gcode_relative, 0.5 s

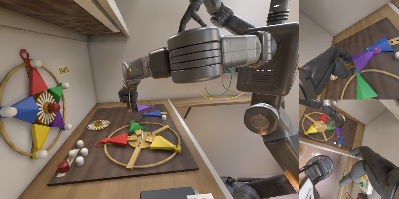R 271 155 1271, -33 -24 -91, 78 48 -41, 96, tips 15 -12 123, 21 106 124, 4 106 125, -13 107 122, -28 104 102. L 425 436 952, 1 0 -100, -94 33 -1, 20, tips 15 -29 124, 24 -64 125, 6 -64 125, -10 -42 56, -22 -42 51. Base. Camera -117 823 1211, 69 -65 -31, -69 -72 -4

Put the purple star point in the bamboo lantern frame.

T1 G91 G1 X-1.0 Y-0.2 Z0.2
T2 G91 G1 X-108.9 Y20.0 Z-2.5 A0.0 B0.2 C12.2 S6.0
